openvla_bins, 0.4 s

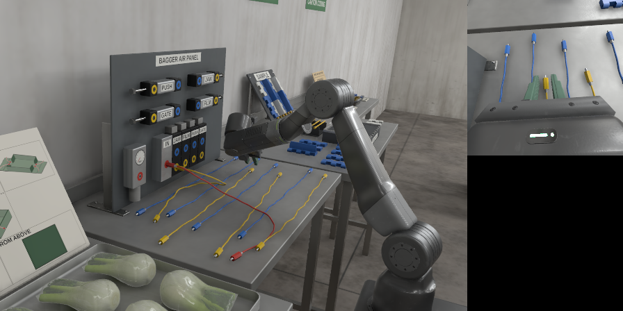R 65 19 1651, 23 50 84, 92 17 -35, 24. Base. Camera 538, 6 -95 -29

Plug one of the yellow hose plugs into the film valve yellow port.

126 140 131 128 128 128 56 128 128 128
